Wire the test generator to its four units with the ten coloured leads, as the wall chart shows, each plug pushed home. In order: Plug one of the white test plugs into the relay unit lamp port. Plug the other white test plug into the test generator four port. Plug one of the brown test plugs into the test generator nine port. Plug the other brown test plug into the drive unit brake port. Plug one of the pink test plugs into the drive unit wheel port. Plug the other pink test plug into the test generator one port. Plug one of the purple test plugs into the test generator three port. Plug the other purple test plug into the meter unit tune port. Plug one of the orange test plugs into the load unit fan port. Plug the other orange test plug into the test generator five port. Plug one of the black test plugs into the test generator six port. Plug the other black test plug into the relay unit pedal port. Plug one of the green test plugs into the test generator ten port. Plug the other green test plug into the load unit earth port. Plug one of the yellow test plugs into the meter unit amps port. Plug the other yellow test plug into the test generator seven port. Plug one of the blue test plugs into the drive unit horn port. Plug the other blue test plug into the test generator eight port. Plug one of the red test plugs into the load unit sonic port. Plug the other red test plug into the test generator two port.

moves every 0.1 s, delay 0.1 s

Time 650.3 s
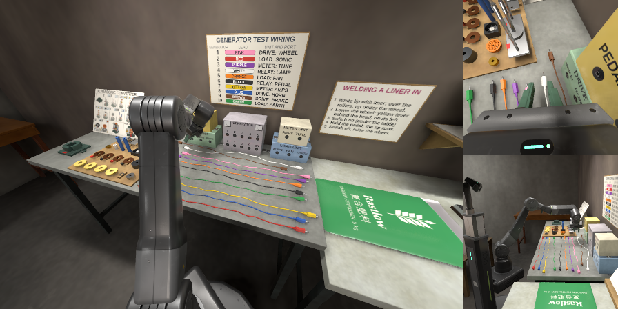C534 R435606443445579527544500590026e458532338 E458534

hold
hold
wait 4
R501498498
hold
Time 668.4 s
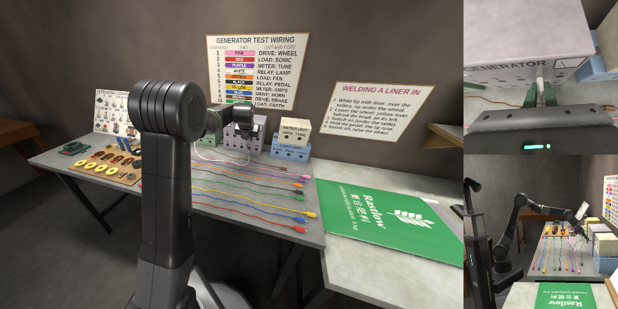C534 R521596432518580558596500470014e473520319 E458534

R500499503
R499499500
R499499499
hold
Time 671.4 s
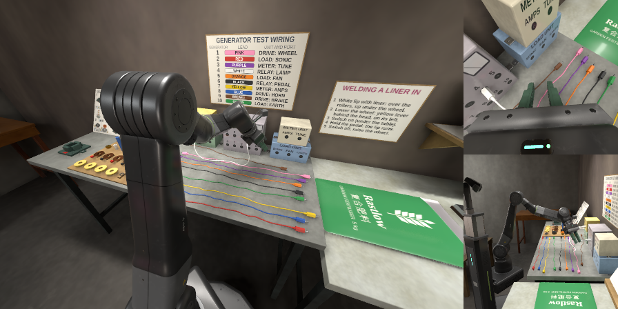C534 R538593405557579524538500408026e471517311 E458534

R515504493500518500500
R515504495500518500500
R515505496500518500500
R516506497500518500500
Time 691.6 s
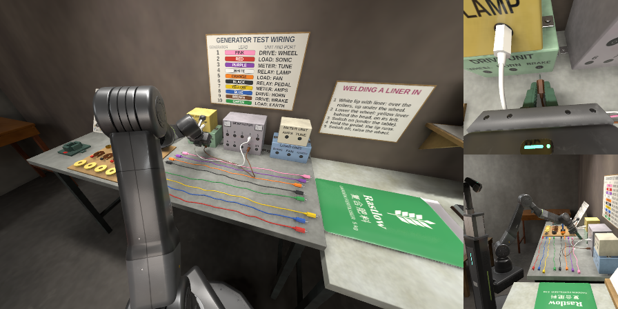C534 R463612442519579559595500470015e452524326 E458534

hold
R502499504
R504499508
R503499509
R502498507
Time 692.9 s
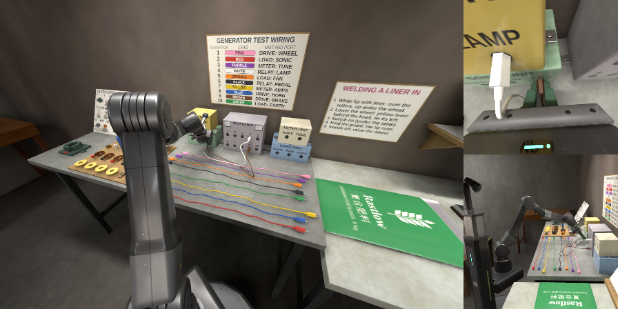C534 R465612450519579558596499470015e452527333 E458534

R501499502
R500499498
R500499497
R500499498
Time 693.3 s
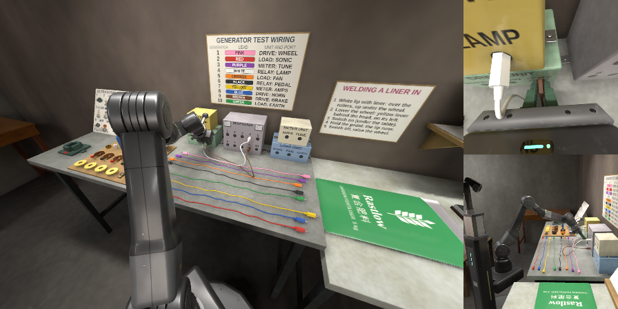C534 R465612449518578559596500471015e452527331 E458534

hold
hold
R500499498500500500511
hold
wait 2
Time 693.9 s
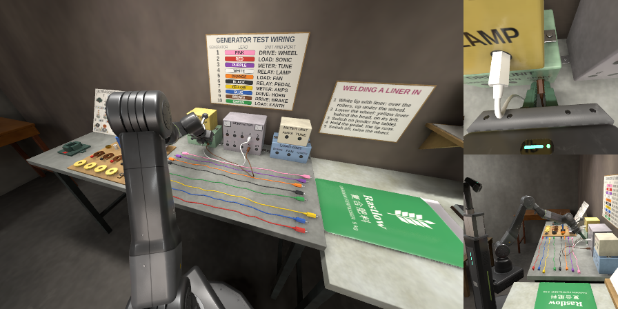C534 R465612449518578559596500471026e452527331 E458534

hold
hold
R499494496
R497486489
R500478481
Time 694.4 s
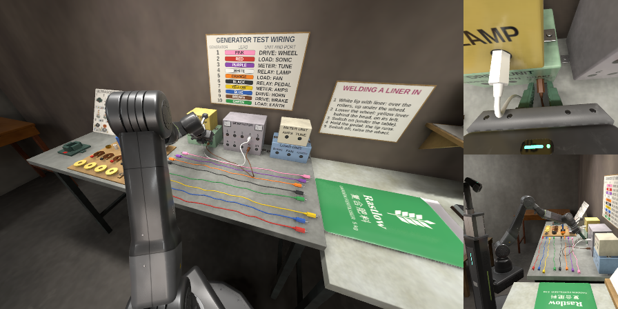C534 R464609447518578559596500471026e452525329 E458534

R507472475
R508465474
R503456477
R497454483
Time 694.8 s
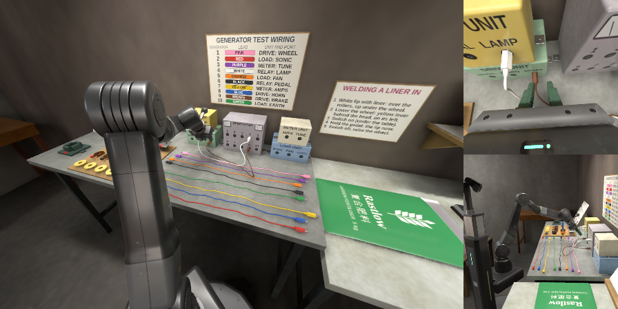C534 R467597438518578559596500471026e454518316 E458534

R495461486499498500500
R493475489499495500500
R490490491500491500500
R487502492500487500500
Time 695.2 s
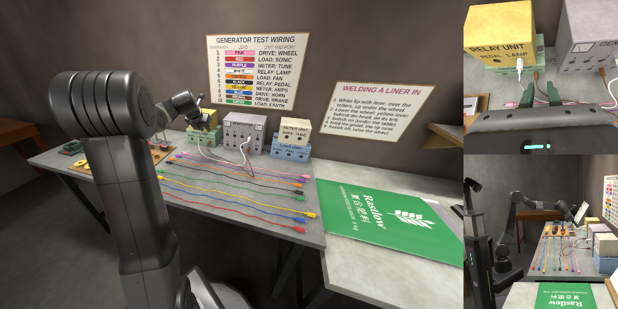C534 R464583433515579560597500476026e455515308 E458534

R485506492500483500500
R484508493500481500500
R484509493500481500500
R484509494500481500500
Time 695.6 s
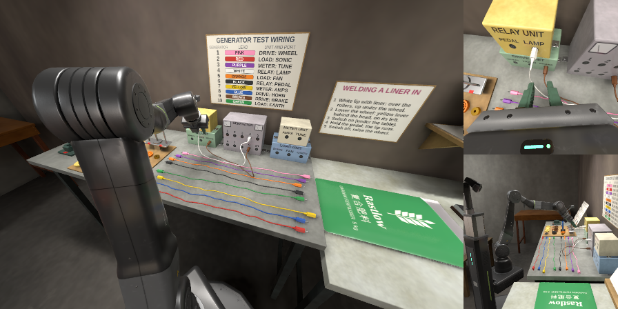C534 R458586430499579562600500502026e456514305 E458534

R484508494500481501500
R484508495500481501500
R484508496500481500500
R485509497500481500500
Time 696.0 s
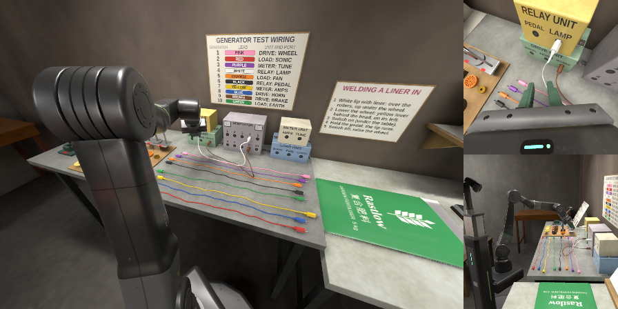C534 R451590428481579559595500530026e457514306 E458534

R485509498500480500500
R486509499500480500500
R486509500500481500500
R487509500500481500500
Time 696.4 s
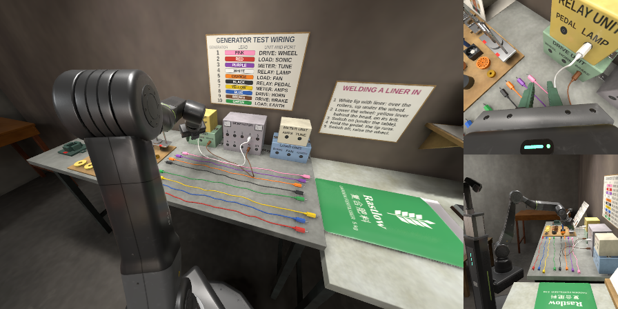C534 R444595428465579551583500556026e458516311 E458534

R487509501500481500500
R487510502500483500500
R488515503500487500500
R490518504500492500500
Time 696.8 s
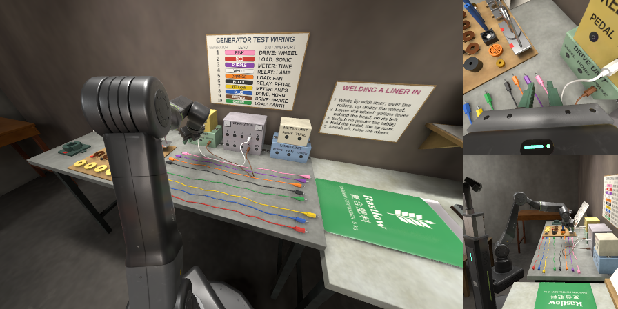C534 R438601429453579539563500577026e458520319 E458534

R492519504500496500500
R494514502
R497506500
R500500499500500500500
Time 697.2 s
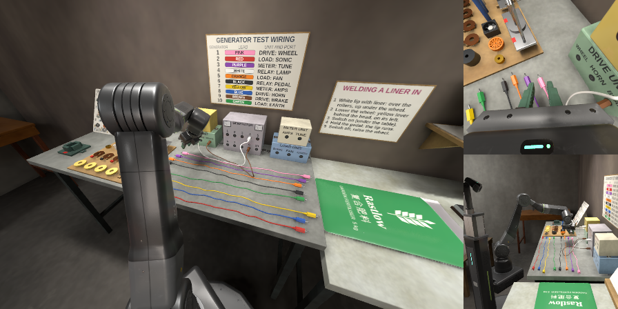C534 R436607430451579537560500580026e457522323 E458534

R500499499
hold
hold
hold
R497506503500498500500
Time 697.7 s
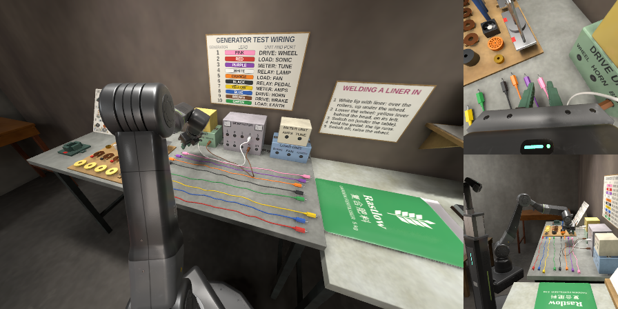C534 R435607431451579537560500580026e457522324 E458534

R494514507500496500500
R493521507500495500500
R494523504500496500500
R496520502
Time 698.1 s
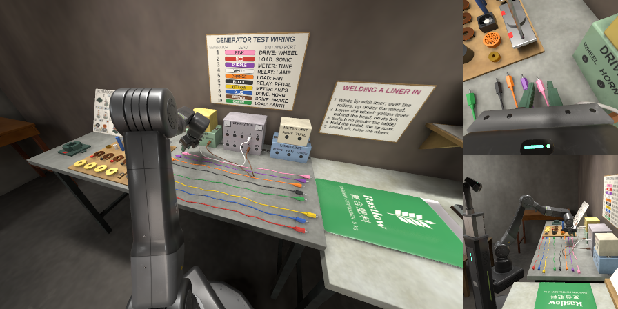C534 R433617434449579533555500584026e456526330 E458534

R498515500
R500508499
hold
hold
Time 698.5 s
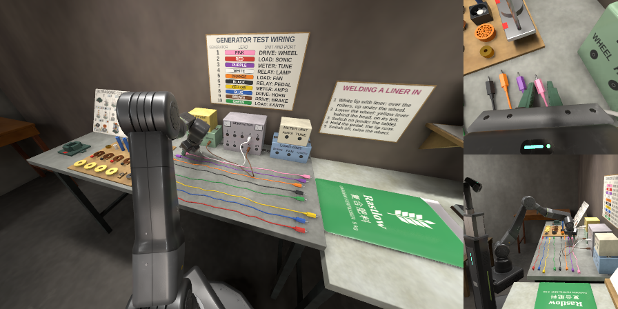C534 R433620434449579534555500583026e456527332 E458534

R500498498501500500474
hold
R500499499
hold
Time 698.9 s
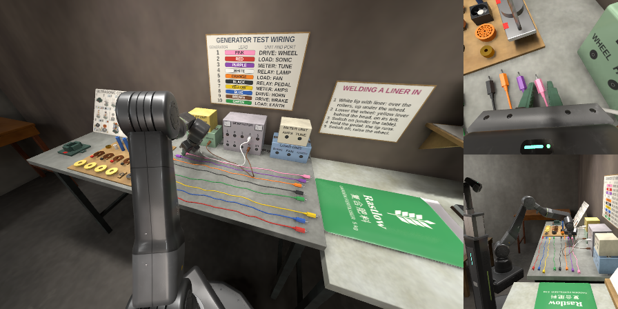C534 R433620434449579534555499584018e456527332 E458534

hold
R500499499500500500500
R500498499
R500491499500501500500
R499483499500503500500
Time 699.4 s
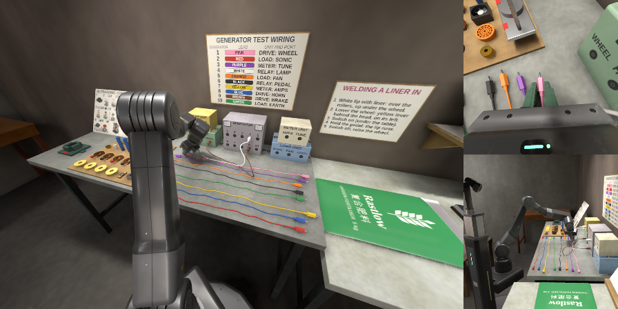C534 R433618434449579535556500583015e456527331 E458534

R499482499500506500500
R499484501500510500500
R499484502500514500500
R498483502500517500500
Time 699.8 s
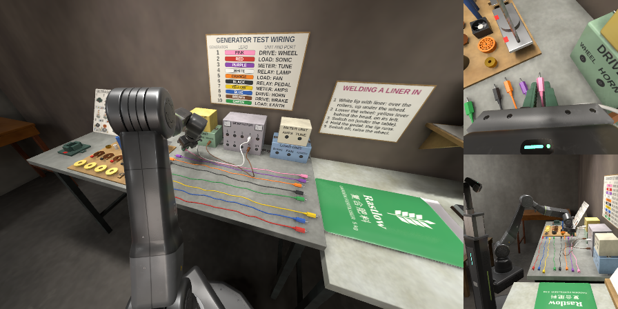C534 R432612435454579541567500574015e455524326 E458534

R498483502501519500500
R499486503501519500500
R499488503500519500500
R499490504500519500500
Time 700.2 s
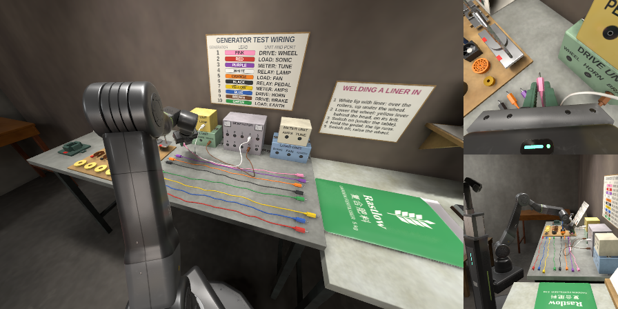C534 R432606436468579552585500552015e451521321 E458534

R499490504501519500500
R499493504501519500500
R499496505500519500500
R500497506500519500500
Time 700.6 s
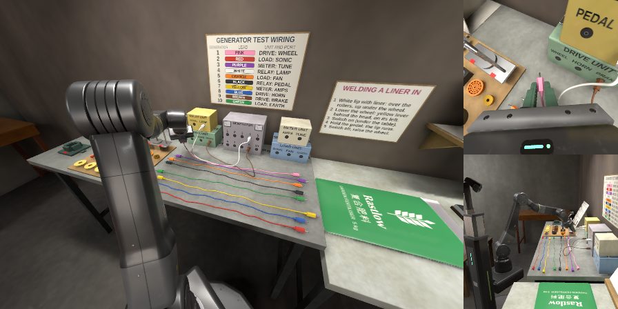C534 R431603439486579560597500523015e448520319 E458534

R500499506500519500500
R500501506500519500500
R500503506501519500500
R502506507501519500500
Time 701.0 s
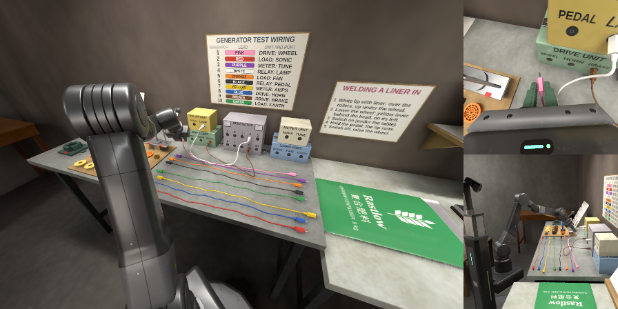C534 R432604442504579562600500494015e444522322 E458534

R504511512500518500500
R506516518500516500500
R506516517501512500500
R505512513501509500500
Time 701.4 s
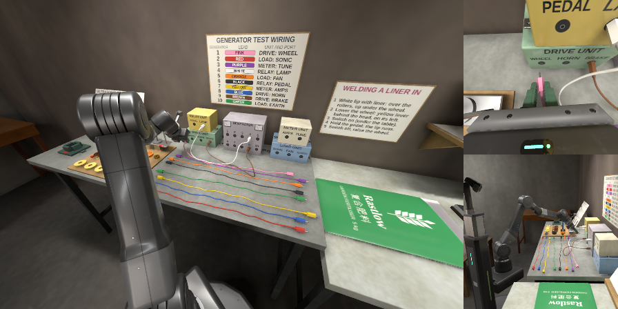C534 R433610449516579559597500474015e440529330 E458534

R504505506
hold
R500498499
hold
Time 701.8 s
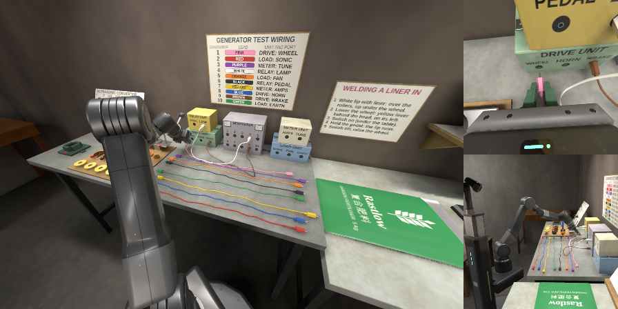C534 R434612451518579559596500471015e439530333 E458534

hold
hold
R501499502
R503499506
R503500507
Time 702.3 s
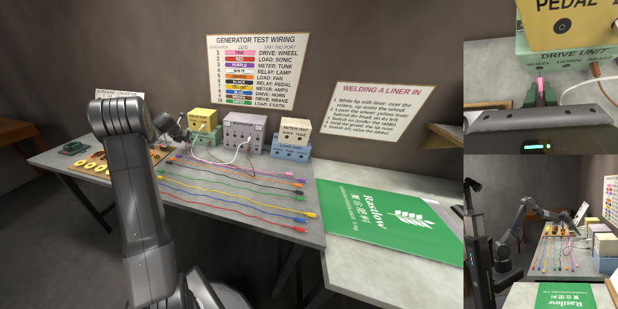C534 R435612453518579559596500471015e439531334 E458534

R502499506
R502498506
R502498507
R503499508
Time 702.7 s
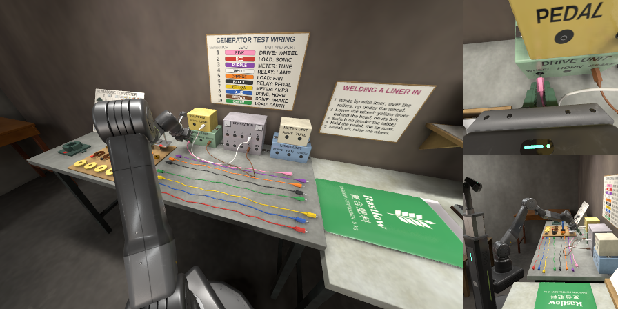C534 R436612456518579559596500470015e439533336 E458534

R503499509
R503499509
R503499510
hold
